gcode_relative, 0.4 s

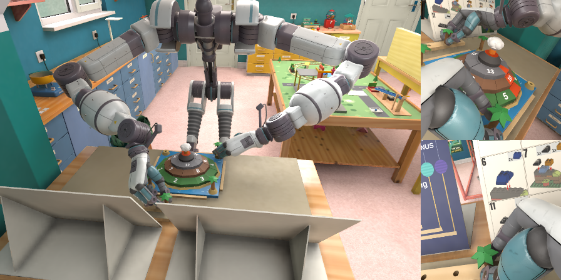R 834 -34 46, 15 65 -75, 96 -27 -5, 0, tips 22 43 153, 25 70 155, 9 54 82. L 548 113 61, -48 -60 -64, -80 60 3, 6, tips 22 -39 153, 24 -76 155, 9 -55 82. Base. Camera 1430 183 648, -85 -10 -52, -12 99 0

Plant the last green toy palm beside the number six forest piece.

T1 G91 G1 X0.0 Y0.0 Z0.0 A0.0 B0.0 C0.0 S0.3
T1 M100 (middle) 0.0 2.1 -1.7
T2 G91 G1 X1.5 Y1.5 Z0.0 A0.0 B0.0 C0.0 S7.4
T2 M100 (thumb) -1.2 0.4 0.0
T2 M100 (index) -1.0 -1.0 0.0
T2 M100 (middle) -0.5 0.2 5.7
